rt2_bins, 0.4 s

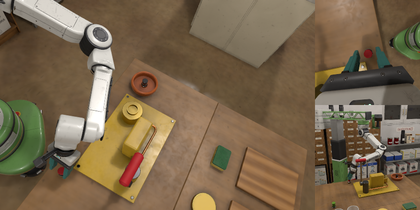R 431 -503 55, -32 -28 -90, -66 75 1, 48. Camera 571 -714 897, 30 40 -87, 94 -30 18

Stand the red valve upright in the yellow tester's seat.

0 128 128 111 128 128 128 135
